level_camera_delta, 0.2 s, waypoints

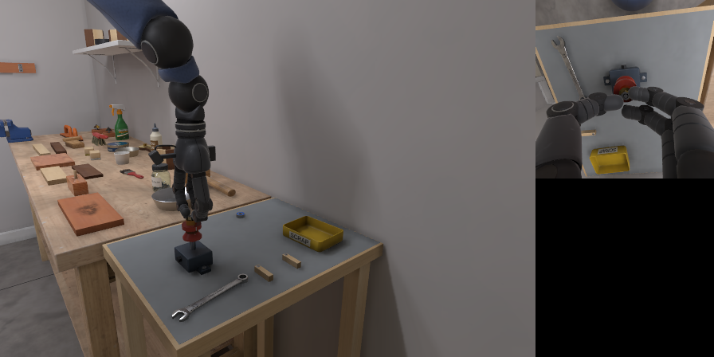R -155 295 677, -1 100 -1, -50 0 87, 1, tips 0 -14 159, 15 14 161, -15 6 158. Base. Camera 405, 0 29 96, 100 -1 0

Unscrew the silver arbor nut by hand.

R498501502501451500499t500505497i500492497m500500500 B500500500
